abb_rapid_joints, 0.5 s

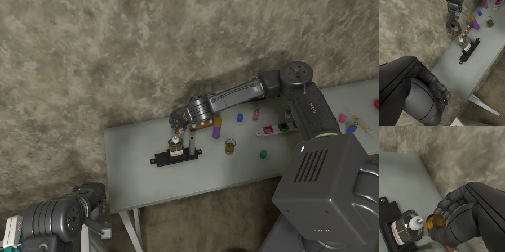R joints 99 51 -110 106 55 -64 77, 574 -226 1051, 0 0 -100, 99 -17 0, 19, tips 13 23 104, 20 54 105, 5 55 105, -8 36 47, -18 35 43. L joints 132 62 -111 112 120 -62 -10, 459 186 1255, 0 0 -100, -54 84 0, 0, tips 17 -37 67, 14 -40 105, 5 -37 63, -8 -34 56, -18 -33 50. Torso joints 812. Base. Camera 129 285 1902, 39 -50 -78, -79 -61 0
T_ROB_R: MoveAbsJ [99.2,51.2,-109.8,106.3,54.8,-63.6,76.9], vmax, fine, tool0;
T_ROB_R: g_MoveTo 18.7;
T_ROB_R: Set_thumb [12.5,23.0,104.1];
T_ROB_R: Set_index [19.8,53.7,104.8];
T_ROB_R: Set_middle [5.1,54.9,104.6];
T_ROB_R: Set_ring [-8.5,35.9,47.1];
T_ROB_R: Set_little [-18.3,35.0,43.0];
T_ROB_L: MoveAbsJ [132.4,62.1,-111.3,111.9,120.0,-61.8,-10.5], vmax, fine, tool0;
T_ROB_L: g_MoveTo 0.0;
T_ROB_L: Set_thumb [17.4,-37.0,67.4];
T_ROB_L: Set_index [14.4,-40.2,104.6];
T_ROB_L: Set_middle [4.9,-36.5,62.7];
T_ROB_L: Set_ring [-8.2,-33.9,55.6];
T_ROB_L: Set_little [-18.4,-32.7,49.9];
Set_torso [812.1];
Set_base [0.0,0.0,0.0];

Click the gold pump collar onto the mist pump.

T_ROB_R: MoveAbsJ [97.7,48.9,-109.7,105.1,53.6,-63.5,78.8], vmax, fine, tool0;
T_ROB_R: g_MoveTo 3.6;
T_ROB_R: Set_thumb [14.3,40.7,98.9];
T_ROB_R: Set_index [18.0,45.2,102.1];
T_ROB_R: Set_middle [5.5,47.1,101.7];
T_ROB_R: Set_ring [-8.6,36.1,47.0];
T_ROB_R: Set_little [-18.0,35.0,43.1];
T_ROB_L: MoveAbsJ [132.4,62.1,-111.3,111.8,120.0,-61.8,-10.6], vmax, fine, tool0;
T_ROB_L: Set_thumb [17.4,-37.1,67.3];
T_ROB_L: Set_index [14.4,-40.5,105.7];
T_ROB_L: Set_middle [5.2,-36.9,63.5];
T_ROB_L: Set_ring [-8.2,-33.8,56.0];
T_ROB_L: Set_little [-17.7,-32.8,50.0];
Set_base [0.0,0.1,0.0];
